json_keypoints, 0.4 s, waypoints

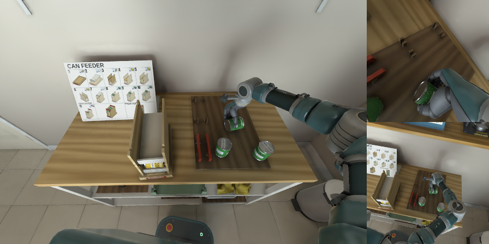R 599 -159 878, -42 -19 -89, 80 38 -46, 57, tips 16 11 125, 21 84 126, 4 83 125, -13 83 122, -27 80 109. Base. Head 9 52. Camera 130 9 1444, 61 10 -79, 16 -99 0
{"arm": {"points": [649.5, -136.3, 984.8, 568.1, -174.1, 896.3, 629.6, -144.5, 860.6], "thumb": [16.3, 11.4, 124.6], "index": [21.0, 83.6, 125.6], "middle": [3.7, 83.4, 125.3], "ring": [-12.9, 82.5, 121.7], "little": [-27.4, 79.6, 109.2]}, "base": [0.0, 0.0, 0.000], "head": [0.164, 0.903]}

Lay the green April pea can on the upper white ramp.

{"arm": {"points": [631.9, -100.9, 1058.1, 555.2, -133.9, 966.4, 605.9, -112.3, 937.4], "thumb": [18.1, 49.4, 115.4], "index": [20.6, 60.7, 121.6], "middle": [4.5, 69.4, 123.0], "ring": [-12.5, 77.3, 121.1], "little": [-27.4, 78.6, 109.2]}, "base": [-0.1, -0.1, 0.000]}
